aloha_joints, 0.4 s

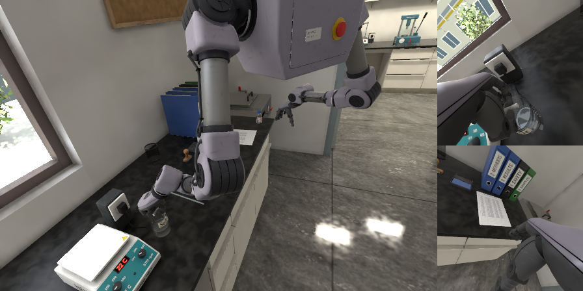R joints -17 23 99 20 -44 5, 387 -400 183, 0 0 -100, 100 0 0, 96, tips 15 -12 123, 26 106 124, 5 106 125, -16 106 122, -40 102 103. L joints -30 16 87 -29 -40 80, 246 446 107, 0 0 -100, -64 -77 0, 2, tips 16 -34 108, 22 -55 109, 5 -45 64, -12 -43 57, -27 -39 52. Torso joints 737. Base. Camera -443 495 758, 76 -40 -51, -52 -85 -10
[-0.524, 0.280, 1.514, -0.498, -0.695, 1.402, 0.02, 0.016, -0.034, 0.108, 0.022, -0.055, 0.109, 0.005, -0.045, 0.064, -0.012, -0.043, 0.057, -0.027, -0.039, 0.052, -0.297, 0.410, 1.730, 0.341, -0.776, 0.090, 1.00, 0.015, -0.012, 0.123, 0.026, 0.106, 0.124, 0.005, 0.106, 0.125, -0.016, 0.106, 0.122, -0.040, 0.102, 0.103, 0.737, 0.000, 0.000, 0.000]

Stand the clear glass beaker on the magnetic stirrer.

[-0.524, 0.280, 1.514, -0.498, -0.695, 1.402, 0.09, 0.016, -0.030, 0.108, 0.023, -0.062, 0.109, 0.005, -0.044, 0.072, -0.012, -0.040, 0.064, -0.027, -0.038, 0.058, -0.297, 0.410, 1.730, 0.341, -0.776, 0.090, 1.00, 0.015, -0.012, 0.123, 0.026, 0.105, 0.124, 0.005, 0.106, 0.125, -0.016, 0.106, 0.122, -0.040, 0.102, 0.103, 0.737, 0.000, 0.000, 0.000]
